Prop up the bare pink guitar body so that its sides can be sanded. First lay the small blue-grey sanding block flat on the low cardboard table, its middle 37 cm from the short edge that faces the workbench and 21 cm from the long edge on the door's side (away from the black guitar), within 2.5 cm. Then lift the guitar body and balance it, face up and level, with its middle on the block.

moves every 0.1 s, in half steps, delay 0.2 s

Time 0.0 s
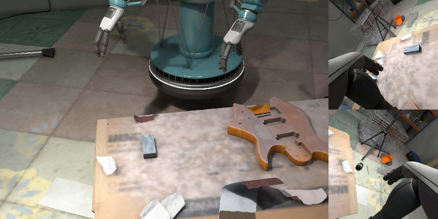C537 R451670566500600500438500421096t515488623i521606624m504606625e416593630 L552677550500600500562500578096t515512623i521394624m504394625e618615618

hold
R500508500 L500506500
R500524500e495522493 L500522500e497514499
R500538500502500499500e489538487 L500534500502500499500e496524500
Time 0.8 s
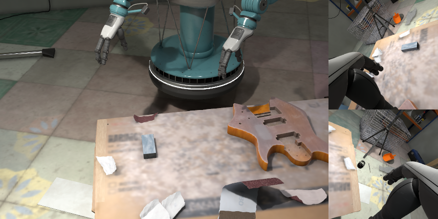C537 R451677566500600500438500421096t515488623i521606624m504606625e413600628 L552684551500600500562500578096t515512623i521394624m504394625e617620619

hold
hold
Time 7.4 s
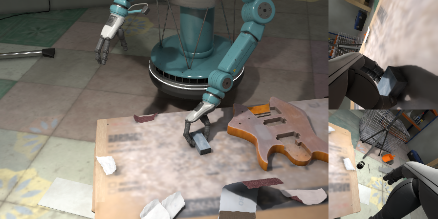C537 R451677566500600500438500422096t515488623i521606624m504606625e413600628 L524742524513591460595500532034t515477624i522428625m505428625e579651588

L500502500t503474492i499517495m500509497
L500504500t501494499i500504499m500502499
Lt500501500i500499500m500499500
Lt500501500i500499500m500499500
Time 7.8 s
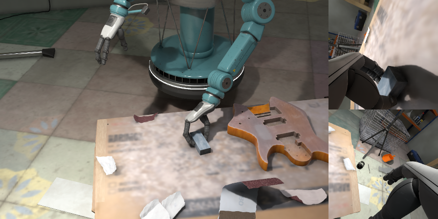C537 R451677566500600500438500422096t515488623i521606624m504606625e413600628 L524742524513591460595500532036t515478624i522428625m505427625e578651588

L500502500t500501500i500498500m500498500
L503496501i500498500m500498500
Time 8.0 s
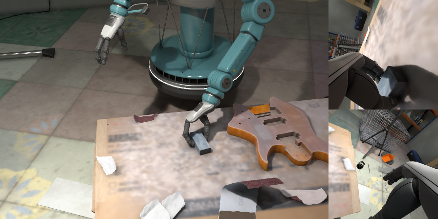C537 R451677566500600500438500422096t515488623i521606624m504606625e413600628 L524742524513591460595500532039t515481624i522427625m505426625e578651588

L503478501502498499500t500506499i500493500m500493500
L506458500502496499500t500512499i499487500m500487500
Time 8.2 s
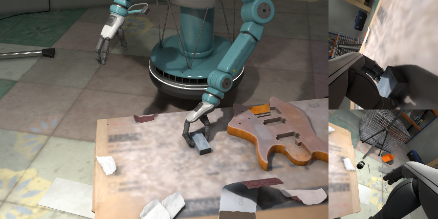C537 R451677566500600500438500422096t515488623i521606624m504606625e413600628 L524742524513591460595500532042t515482624i522425625m505425625e579651588

L526442501504486500500t500514500i499487500m499487500e539492534
L545436500507474502500t500508500i499493500m499493500e544492547
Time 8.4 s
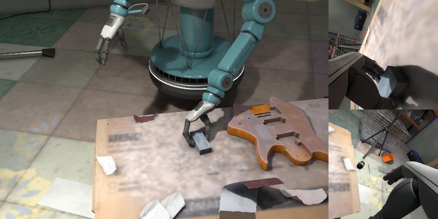C537 R451677566500600500438500422096t515488623i521606624m504606625e413600628 L524739524514591461594500533048t515484624i522422625m505421625e582650589

L556450502508468503500i500499500m499499500
L560470501508464503500
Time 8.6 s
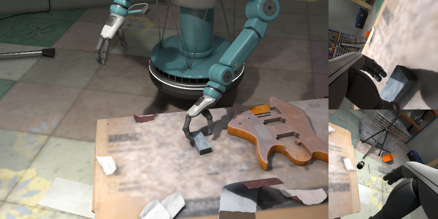C537 R451677566500600500438500422096t515488623i521606624m504606625e413600628 L528732524516592464592499539066t515493624i521412625m505412625e586649594

L561486502508464505500
L561496502508464505500
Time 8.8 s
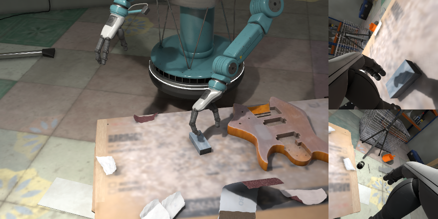C537 R451677566500600500438500422096t515488623i521606624m504606625e413600628 L534728525519593469586499550067t515494624i521412625m504412625e589648599

L561500502508464505500
L562500504508464505500
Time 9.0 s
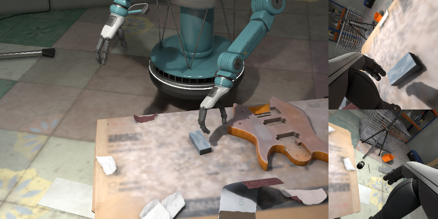C537 R451677566500600500438500422096t515488623i521606624m504606625e413600628 L543726525521595476577499564067t515494624i521413625m504412625e591648603

L561500502507466506500
L561500502507466506500
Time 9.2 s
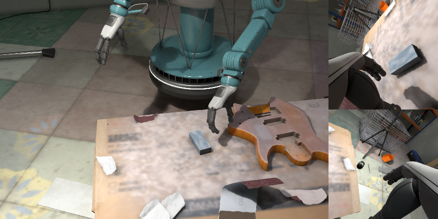C537 R451677566500600500438500422096t515488623i521606624m504606625e413600628 L548726526522596481570499572067t515494624i521413625m504412625e591649606

L563500502507464506500
L562500504507464508500
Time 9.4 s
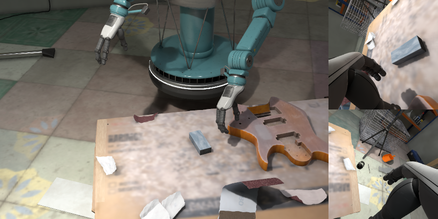C537 R451677566500600500438500422096t515488623i521606624m504606625e413600628 L554727526521597486560498580067t515494624i521413625m504412625e592649609

L563500504505464509500
L563500504505464509500
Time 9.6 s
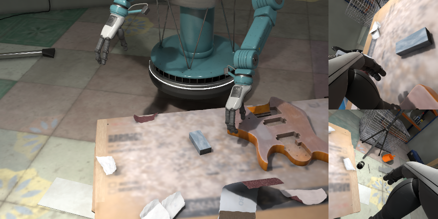C537 R451677566500600500438500422096t515488623i521606624m504606625e413600628 L561726527520598492548498588067t515494624i521413625m504412625e592649611

L563500502505466509500
L563500504503466507500
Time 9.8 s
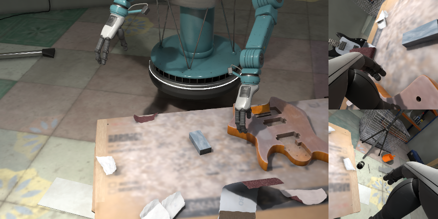C537 R451677566500600500438500422096t515488623i521606624m504606625e413600628 L568726527517598496536497593067t515494624i521413625m504412625e592648613

L563500504503464507500
L563500504502464510500
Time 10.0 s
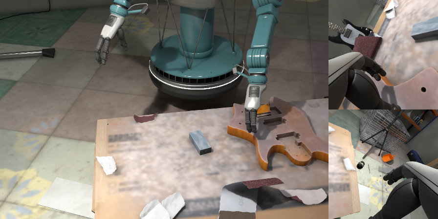C537 R451677566500600500438500422096t515488623i521606624m504606625e413600628 L575726528514599500524496597067t515494624i521413625m504412625e592648615

L563500504502466510500
L562500504502466510500
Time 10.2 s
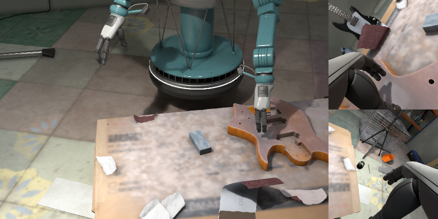C537 R451677566500600500438500422096t515488623i521606624m504606625e413600628 L582726528511599503510496599067t515494624i521413625m504412625e592648616

L557500504501468508500
L551500504498470507500
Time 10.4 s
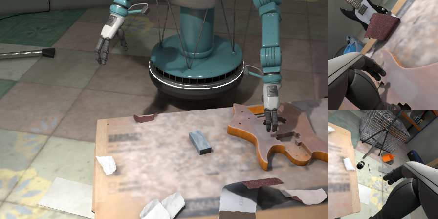C537 R451677566500600500438500422096t515488623i521606624m504606625e413600628 L588726529506600505498495600067t515494624i521413625m504412625e592648617

L542500503500476506500
L529500502500484504500
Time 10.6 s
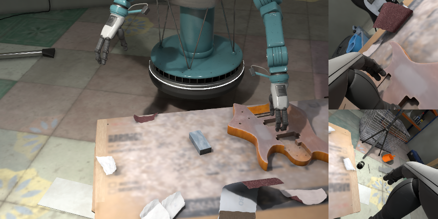C537 R451677566500600500438500422096t515488623i521606624m504606625e413600628 L594726529502600505486495599067t515494624i521413625m504412625e592648617

L515500501
L504502500500498500500
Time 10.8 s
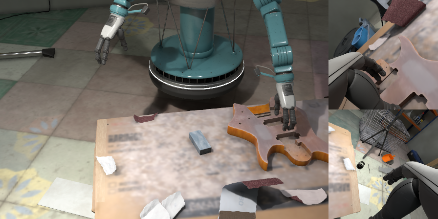C537 R451677566500600500438500422096t515488623i521606624m504606625e413600628 L598726530499600505478495597067t515494624i521413625m504412625e592648617

hold
hold
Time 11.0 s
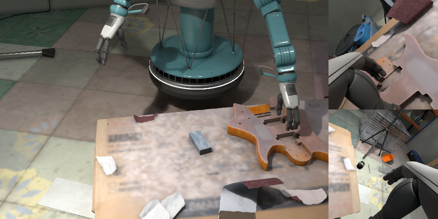C537 R451677566500600500438500422096t515488623i521606624m504606625e413600628 L600727530499600505476495597067t515494624i521413625m504412625e592648617

L500514500t500495500i500503500m500503500
L498532501m500501500
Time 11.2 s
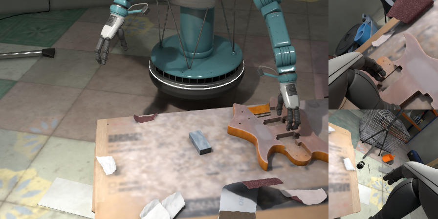C537 R451677566500600500438500422096t515488623i521606624m504606625e413600628 L600727530499600505476495597066t515494624i521413625m504412625e592648617

L499542503t501485500i500509500m500504500
L499542503500502500500t500499500i500501500m500501500
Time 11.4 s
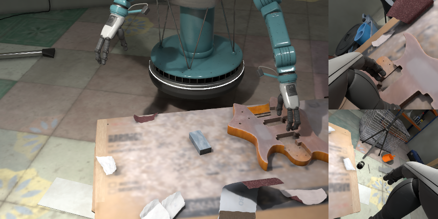C537 R451677566500600500438500422096t515488623i521606624m504606625e413600628 L600729530498600505476495597063t515492624i521414625m504414625e591649616

L498532501t500491500i500507500m500505500
L498522501t500505500i500498500m500502500
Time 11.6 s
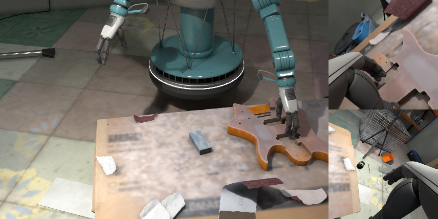C537 R451677566500600500438500422096t515488623i521606624m504606625e413600628 L599734530499600505476495597054t515485624i521418625m504415625e590650614

Lt500504500m500501500
L501504502
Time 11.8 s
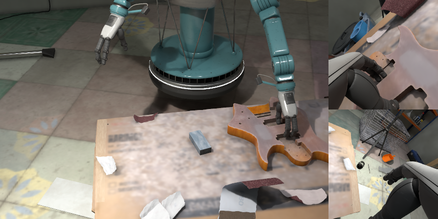C537 R451677566500600500438500422096t515488623i521606624m504606625e413600628 L599737530498600505477495597051t515484624i521420625m504417625e589650613

hold
hold
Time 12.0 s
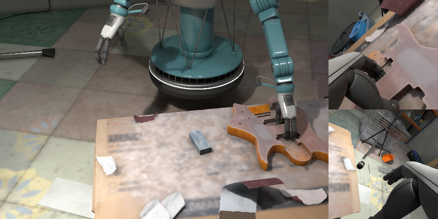C537 R451677566500600500438500422096t515488623i521606624m504606625e413600628 L599737530498600505477495597055t515488624i521418625m504417625e589650613

Lt500497500i500503500m500503500
Lt500494500i500505500m500505500
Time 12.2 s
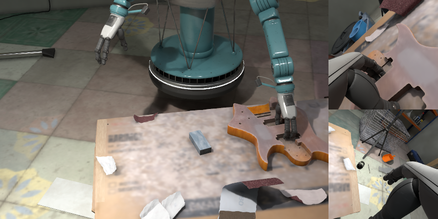C537 R451677566500600500438500422096t515488623i521606624m504606625e413600628 L599738530498600505477495597057t515489624i521417625m504417625e589650613

Li500505500m500505500
Lt500495500i499500500m500501500
Lt500496500i500499500m500499500
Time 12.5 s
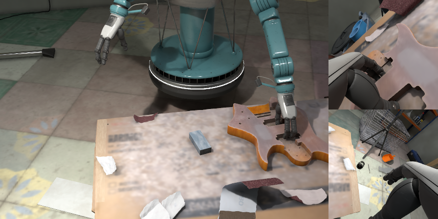C537 R451677566500600500438500422096t515488623i521606624m504606625e413600628 L599738530498600505477495597051t515486624i521420625m504420625e589650613

hold
Lt500501500i500501500m500501500
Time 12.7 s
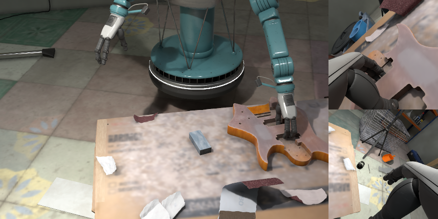C537 R451677566500600500438500422096t515488623i521606624m504606625e413600628 L599738530498600505477495597048t515482624i521419625m504419626e589650613

Lt501487498i500511499m500507499
Lt502472493i499521496m500512497
Lt503462487i499527494m500515496
hold
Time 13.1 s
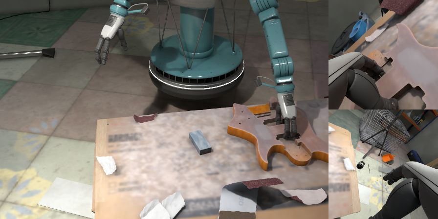C537 R451677566500600500438500422096t515488623i521606624m504606625e413600628 L599738530499600505477495597046t516481624i521421625m504420625e589650613

Lt504462486i500527493m501516496
hold
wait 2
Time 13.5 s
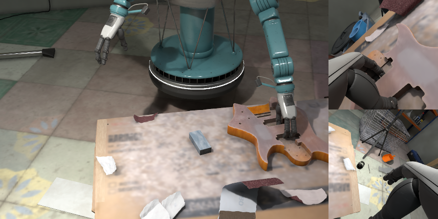C537 R451677566500600500438500422096t515488623i521606624m504606625e413600628 L599738530499600505477495597043t516480624i522421625m504421625e589650613

L500494500
L499488498
L499476498
L501462497
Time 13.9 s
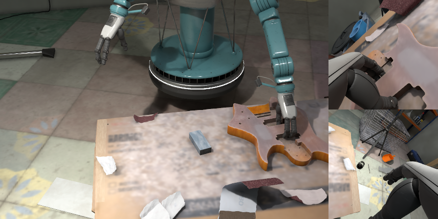C537 R451677566500600500438500422096t515488623i521606624m504606625e413601628 L599738531498600505477494597043t516480624i522421625m505421625e589650613

L500450496
L499440498
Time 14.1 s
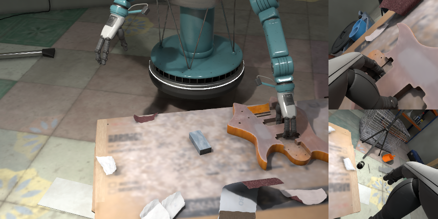C537 R451677566500600500438500422096t515488623i521606624m504606625e413600628 L599736531499600506477494597044t516480624i522422625m505421625e590650615

R500500500 L499444498
L501458497
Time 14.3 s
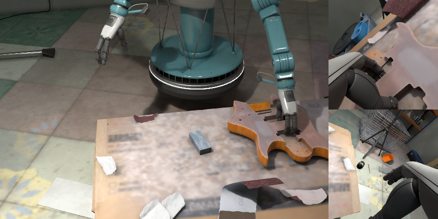C537 R451677566500600500438500422096t515488623i521606624m504606625e413600628 L599731531499600505477495597044t516480624i522422625m505421625e591649617

L500478500
hold
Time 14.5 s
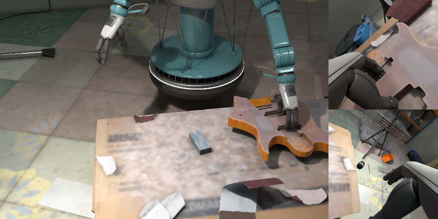C537 R451677566500600500438500422096t515488623i521606624m504606625e413600628 L599726531499600505477495597044t516480624i522422625m505421625e592648619

hold
hold
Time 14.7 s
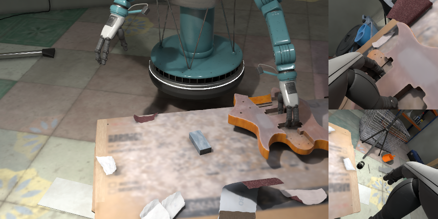C537 R451677566500600500438500422096t515488623i521606624m504606625e413600628 L599725530499600505477495597044t516480624i522422625m505421625e593648619

L483490496
L466490494502498499500
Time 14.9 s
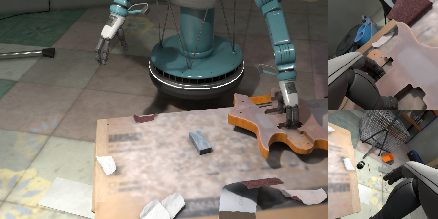C537 R451677566500600500438500422096t515488623i521606624m504606625e413600628 L599725530499600505477495597044t516480624i522422625m505421625e593648619

L445488491504494500500
L432488490504492500500
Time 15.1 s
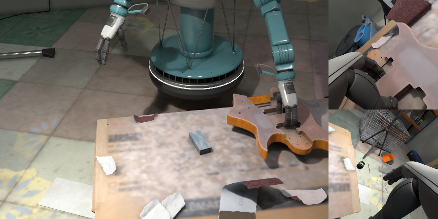C537 R451677566500600500438500422096t515488623i521606624m504606625e413600628 L595725530499600505476495597044t516480624i522422625m505421625e590649619

L416490487503492501500
L408492488503492501500e444526489
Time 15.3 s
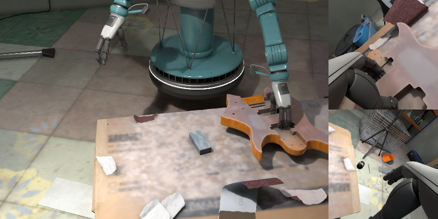C537 R451677566500600500438500422096t515488623i521606624m504606625e413600628 L588725529498600506473493596044t516480624i522422625m505421625e585652618

L403492488503492501500e463516482
L401490487502492499500e474510476
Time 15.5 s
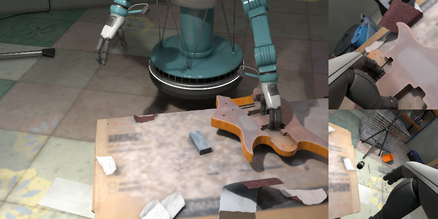C537 R451677566500600500438500422096t515488623i521606624m504606625e413600628 L578725528498600507470493595044t516480624i522422625m505421625e579655618

L403492488502492499500e475508473
L401492487501492502500e473508470
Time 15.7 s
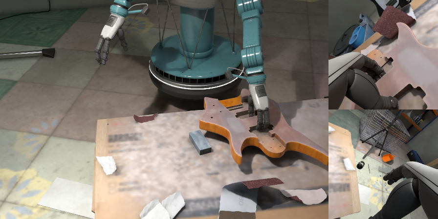C537 R451677566500600500438500422096t515488623i521606624m504606625e413600628 L568725526498600508467492594044t516480624i522422625m505421625e576656615

L403492488501492502500e468508467
L403490488501492502500e466508462
